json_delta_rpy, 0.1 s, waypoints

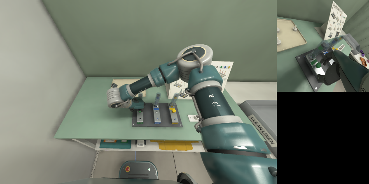R 426 18 958, 0 0 -100, 45 -89 0, 38, tips 15 20 125, 24 73 125, 7 74 126, -10 41 66, -21 38 59. Base. Camera 131 0 1478, 64 1 -77, 2 -100 0

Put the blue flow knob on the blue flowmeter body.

{"arm": {"position": {"x": -4.6, "y": 11.8, "z": 37.6}, "rotation": {"roll": 0.0, "pitch": 0.1, "yaw": 4.4}, "grip": 0.39, "thumb": {"thumb_x": 0.1, "thumb_y": 0.0, "thumb_z": -0.4}, "index": {"index_x": 0.0, "index_y": -0.4, "index_z": -0.1}, "middle": {"middle_x": 0.0, "middle_y": -1.1, "middle_z": -0.3}, "ring": {"ring_x": 0.0, "ring_y": 0.0, "ring_z": 0.2}, "little": {"little_x": 0.6, "little_y": 0.1, "little_z": -0.4}}, "base": {"forward": -0.3, "left": -0.4, "turn_left": 0.0}}
